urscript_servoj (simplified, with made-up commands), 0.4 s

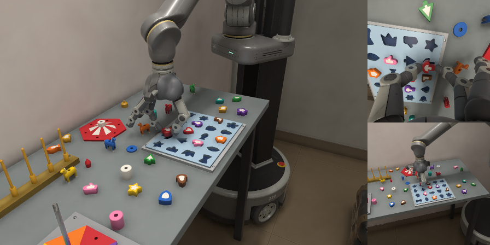R joints -42 48 -14 79 -5 64 61, 605 359 846, 0 0 -100, 60 -80 0, 29, tips 0 -28 176, 30 111 167, 0 25 178, -30 116 164. Torso joints 705. Base. Camera 910 1042 1278, -41 -77 -49, -88 48 -2
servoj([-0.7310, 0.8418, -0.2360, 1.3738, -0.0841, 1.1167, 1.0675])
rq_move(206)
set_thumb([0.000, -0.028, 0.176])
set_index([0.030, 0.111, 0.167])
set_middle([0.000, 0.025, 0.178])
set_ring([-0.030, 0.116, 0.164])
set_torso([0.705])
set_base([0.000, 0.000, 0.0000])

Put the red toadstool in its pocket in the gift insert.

servoj([-0.7366, 0.8517, -0.2428, 1.3749, -0.0746, 1.0994, 1.0954])
rq_move(231)
set_thumb([0.000, -0.025, 0.175])
set_middle([0.000, 0.019, 0.177])
set_ring([-0.030, 0.117, 0.164])
set_base([0.000, 0.000, -0.0001])
